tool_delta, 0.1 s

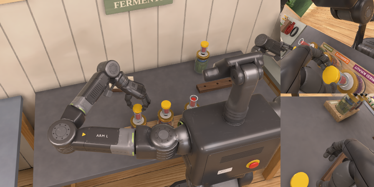R 508 1064 1018, -1 100 -1, -81 -1 -58, 53, tips 15 13 124, 24 80 126, 6 81 125, -10 40 66, -22 40 59. L -56 901 723, 1 100 -1, -99 1 15, 35, tips 15 -22 124, 24 -72 125, 6 -71 125, -10 -43 56, -22 -42 51. Base. Camera 1134, -4 75 66, 100 5 0

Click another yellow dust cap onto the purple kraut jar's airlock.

R521470520501500500501t500500500i500500500m500500500r500500500l500500500 L500500500500500500486t501480495i499511497m500511496r500501500l500500500 B500500500
